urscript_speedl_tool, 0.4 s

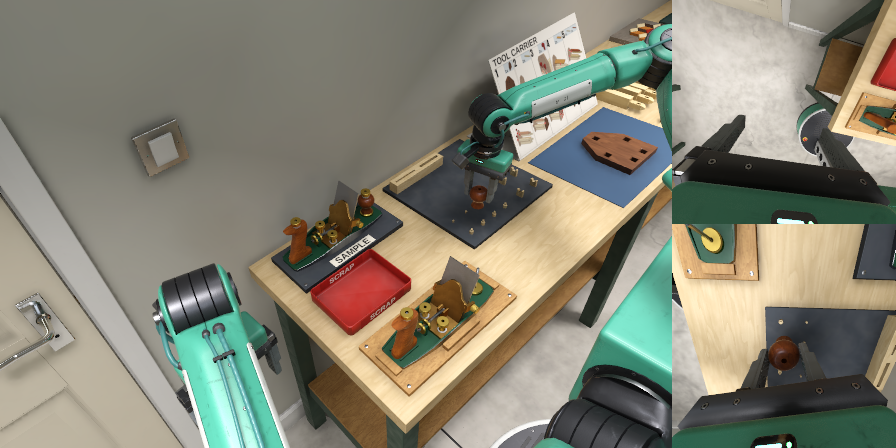R 271 767 887, 0 100 0, -79 0 61, 43. L -188 634 337, 0 100 0, 72 0 70, 110. Base. Camera 894, -6 69 73, 100 9 0

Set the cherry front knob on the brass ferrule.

speedl(in_tool([0.211, -0.105, -0.040, 0.00, 0.00, -0.06]), a=5) # right
rq_move(177) # right
speedl(in_tool([0.000, -0.001, 0.000, 0.00, 0.00, 0.00]), a=5) # left
rq_move(0) # left
set_base([0.000, 0.000, 0.000])
